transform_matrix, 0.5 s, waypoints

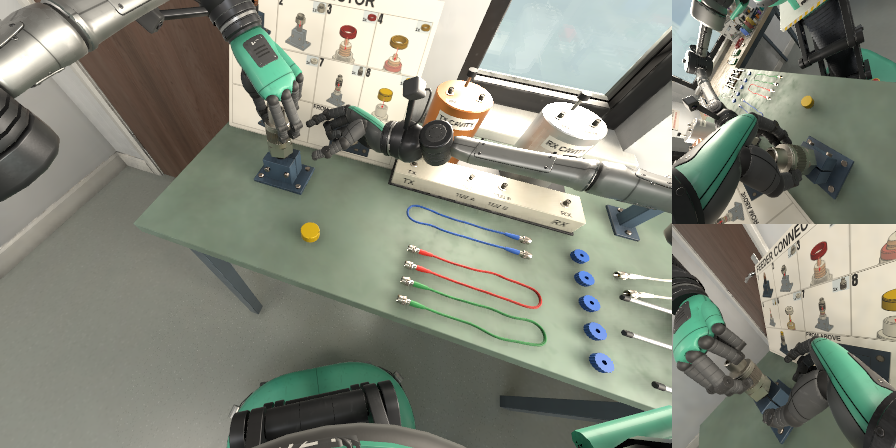R 584 -59 95, 1 94 -35, 100 0 1, 52, tips 15 1 124, 15 92 126, 6 43 74, -10 40 66, -21 39 60. L 585 8 125, 10 -7 -99, 84 55 4, 36, tips 19 -20 124, 24 -71 126, 6 -71 125, -10 -43 55, -22 -41 51. Base. Camera 182 -14 420, 52 -13 -84, -17 -98 4
right matrix: -0.004 1.000 0.006 0.584 0.345 -0.005 0.938 -0.059 0.938 0.006 -0.345 0.095; gripper: 0.052; thumb: 0.015 0.001 0.124; index: 0.015 0.092 0.126; middle: 0.006 0.043 0.074; ring: -0.010 0.040 0.066; little: -0.021 0.039 0.060
left matrix: -0.539 0.836 0.097 0.585 0.834 0.547 -0.075 0.008 -0.116 0.041 -0.992 0.125; gripper: 0.036; thumb: 0.019 -0.020 0.124; index: 0.024 -0.071 0.126; middle: 0.006 -0.071 0.125; ring: -0.010 -0.043 0.055; little: -0.022 -0.041 0.051
base: 0.000 0.000 0.000

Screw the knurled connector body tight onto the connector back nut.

right matrix: -0.004 1.000 0.006 0.584 0.345 -0.004 0.939 -0.060 0.939 0.006 -0.345 0.095; gripper: 0.053; index: 0.015 0.093 0.125
left matrix: -0.533 0.831 0.160 0.581 0.823 0.553 -0.130 0.007 -0.196 0.062 -0.979 0.123; gripper: 0.021; thumb: 0.019 -0.047 0.117; index: 0.022 -0.056 0.122; middle: 0.006 -0.059 0.121
